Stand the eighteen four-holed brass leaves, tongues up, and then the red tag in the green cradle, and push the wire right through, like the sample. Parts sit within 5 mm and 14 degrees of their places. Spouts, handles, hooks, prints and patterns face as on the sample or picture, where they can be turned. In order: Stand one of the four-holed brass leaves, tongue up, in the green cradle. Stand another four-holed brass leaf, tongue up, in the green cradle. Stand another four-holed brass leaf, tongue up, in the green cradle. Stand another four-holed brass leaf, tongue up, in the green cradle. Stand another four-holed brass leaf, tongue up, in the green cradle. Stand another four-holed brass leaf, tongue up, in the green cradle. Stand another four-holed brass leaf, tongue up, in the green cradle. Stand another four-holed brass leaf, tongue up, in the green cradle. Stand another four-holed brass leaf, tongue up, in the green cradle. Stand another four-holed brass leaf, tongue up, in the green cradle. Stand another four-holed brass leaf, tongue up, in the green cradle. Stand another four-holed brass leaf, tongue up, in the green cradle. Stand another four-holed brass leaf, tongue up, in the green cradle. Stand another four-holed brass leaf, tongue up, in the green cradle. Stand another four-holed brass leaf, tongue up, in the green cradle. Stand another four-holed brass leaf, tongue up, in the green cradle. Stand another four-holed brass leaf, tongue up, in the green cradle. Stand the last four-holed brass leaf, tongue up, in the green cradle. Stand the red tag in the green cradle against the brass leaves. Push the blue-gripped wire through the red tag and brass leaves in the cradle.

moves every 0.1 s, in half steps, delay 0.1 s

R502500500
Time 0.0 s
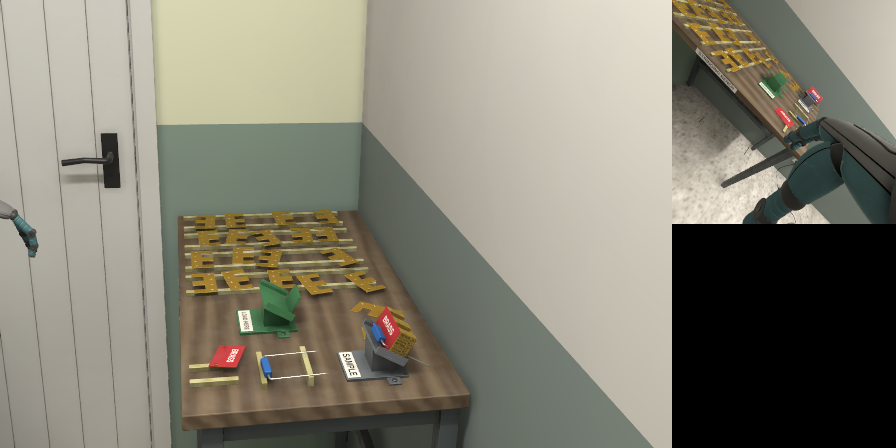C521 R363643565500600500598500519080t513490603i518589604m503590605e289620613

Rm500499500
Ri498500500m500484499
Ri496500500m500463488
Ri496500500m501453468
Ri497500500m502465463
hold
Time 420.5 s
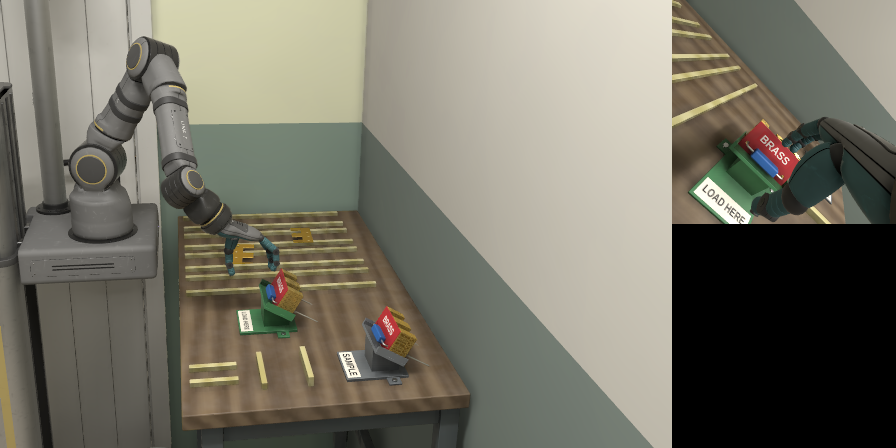C521 R463667613509599504598490519065t513503605i518580605m503582604e409577661

R480444496i500498500m500497500
R485456495
R491470496
R494484497
hold
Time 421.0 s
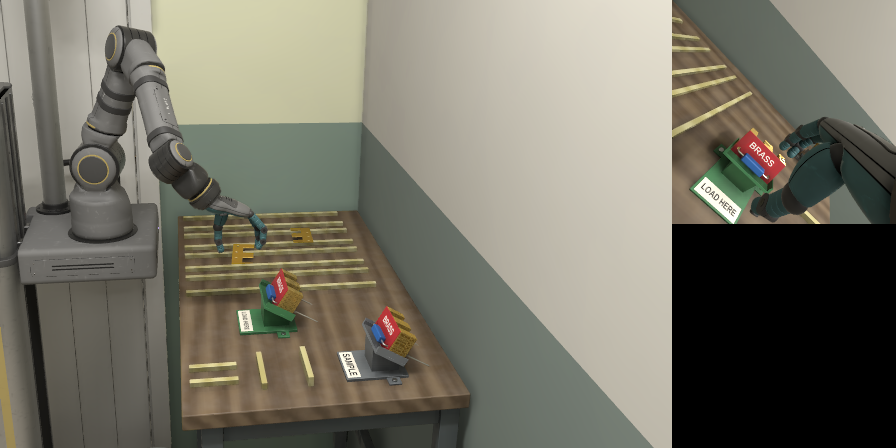C521 R459656612509599504598490519060t513503605i518575606m503576605e399572662

hold
hold
hold
hold
hold
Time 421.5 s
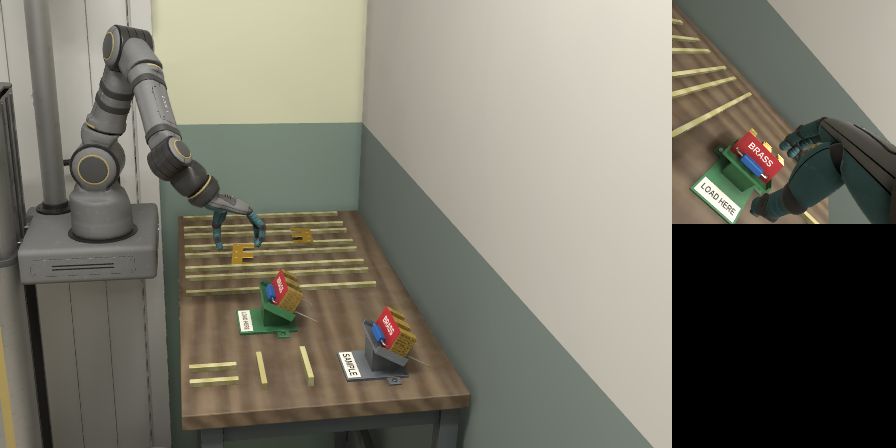C521 R458655612509599504598490519060t513503605i518575606m503576605e398572662

hold
hold
hold
hold
hold
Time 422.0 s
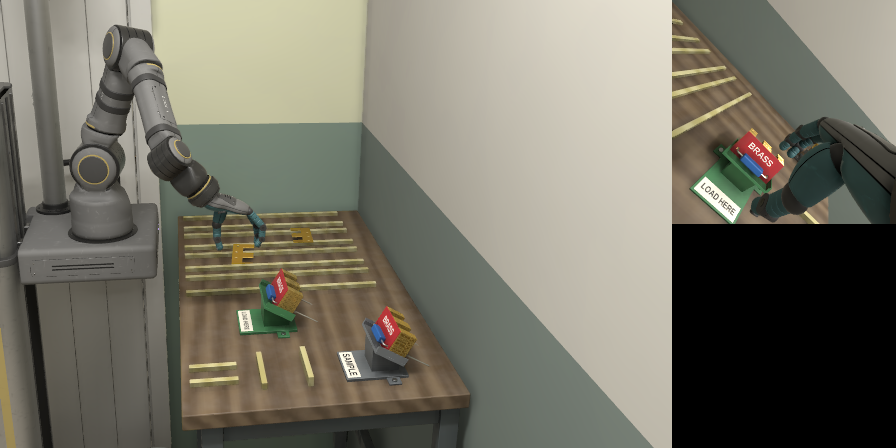C521 R458655612509599504598490519060t513503605i518575606m503576605e399572662

done
